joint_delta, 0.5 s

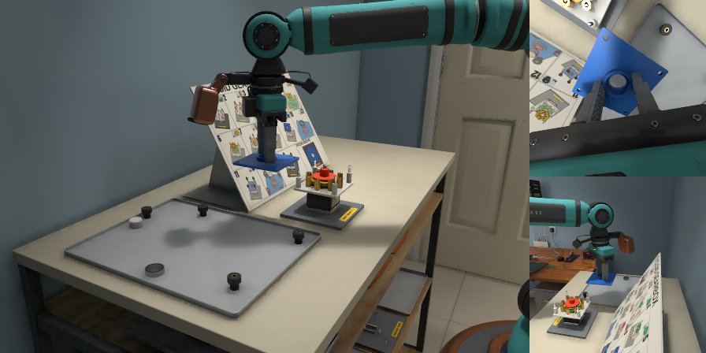R joints -40 6 89 0 85 -15, 562 427 152, 0 0 -100, -83 56 0, 39. Base. Camera -6 1088 399, 62 -72 -32, -76 -65 0

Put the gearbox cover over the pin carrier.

R557391628500483448461
